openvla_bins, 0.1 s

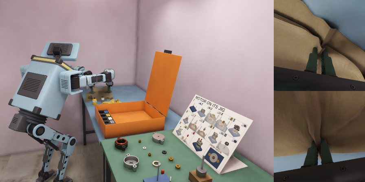R -314 8 2162, -4 96 27, -37 -27 89, 9. L -482 17 2094, 15 92 36, -37 -29 89, 10. Base. Camera 642, 5 -96 -28

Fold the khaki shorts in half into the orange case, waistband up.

128 125 127 128 128 128 13 129 125 128 126 128 128 12 128 128 128
